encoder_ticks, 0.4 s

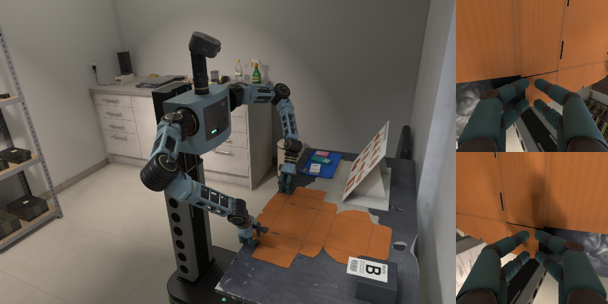R joints 79 67 -124 109 -75 32 -68, 360 -203 20, 0 51 -86, 0 -86 -51, 7, tips 19 -11 131, 19 12 131, -19 12 131, -19 -11 131. L joints 79 62 -124 111 -82 29 -56, 359 166 20, 1 -51 -86, 0 -86 51, 7, tips 19 11 131, 19 -12 131, -19 -12 131, -19 11 131. Torso joints 721. Base. Camera 829 -1134 856, -47 78 -41, 87 48 -7
2949,2807,639,3285,1198,2408,1278,7,19,-11,131,19,12,131,-19,12,131,-19,-11,131,2945,2749,640,3308,1110,2377,1415,7,19,11,131,19,-12,131,-19,-12,131,-19,11,131,721,0,0,2048

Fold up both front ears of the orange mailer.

2946,2793,640,3281,1198,2404,1286,8,19,-11,131,19,13,132,-19,13,132,-19,-11,132,2943,2736,642,3303,1109,2373,1424,6,19,11,131,19,-11,131,-19,-11,132,-19,11,131,720,0,0,2048
